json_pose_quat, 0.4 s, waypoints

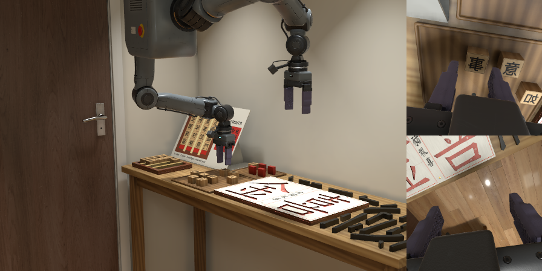R 325 -399 382, 0 0 -100, 0 -100 0, 94. L 353 216 70, 0 1 -100, 21 -98 -1, 44. Base. Camera -797 -2146 692, 40 90 -19, 91 -41 -2
{"right": {"position": [0.325, -0.399, 0.382], "rotation": [0.001, 1.000, 0.000, 0.000], "gripper": 0.094}, "left": {"position": [0.353, 0.216, 0.070], "rotation": [0.004, -0.994, -0.106, 0.002], "gripper": 0.044}, "base": [0.000, 0.000, 0.000]}

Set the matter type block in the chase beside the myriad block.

{"right": {"rotation": [0.000, 1.000, 0.000, 0.000]}, "left": {"position": [0.354, 0.214, 0.060], "rotation": [0.002, -0.994, -0.106, 0.001]}}
